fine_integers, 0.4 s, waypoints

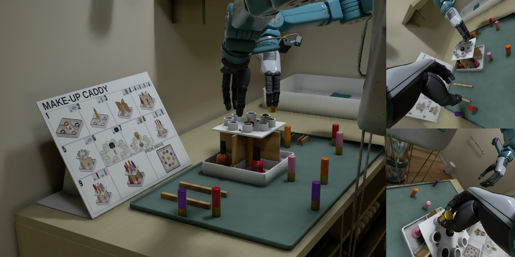R 401 -25 207, 0 0 -100, -41 91 0, 22, tips 15 27 124, 24 64 125, 7 65 125. L 357 260 259, 0 0 -100, -71 71 0, 42, tips 15 -18 124, 23 -75 126, 6 -75 125. Base. Camera -208 1301 562, 52 -80 -28, -84 -54 -2
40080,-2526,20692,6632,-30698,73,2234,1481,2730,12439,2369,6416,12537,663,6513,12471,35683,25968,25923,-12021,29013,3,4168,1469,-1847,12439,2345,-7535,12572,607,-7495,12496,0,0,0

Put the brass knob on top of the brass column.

45225,-47,20109,11569,-29218,36,773,1594,3786,12174,2262,5728,12340,649,6123,12322,35678,25985,25926,-12019,29017,-22,4173,1472,-1856,12440,2343,-7539,12570,608,-7500,12492,3,-1,0
